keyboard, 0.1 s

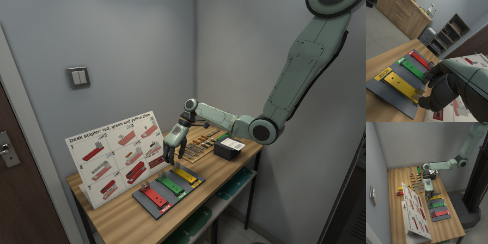R -47 516 731, -8 100 4, -69 -2 -72, 38, tips 19 27 149, 31 85 151, 8 84 150, -13 48 79. Base. Camera 1383, -1 41 91, 100 2 0

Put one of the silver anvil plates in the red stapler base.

> z24 thumb 0 -15 -1 index -2 15 -1 middle -1 -10 -19
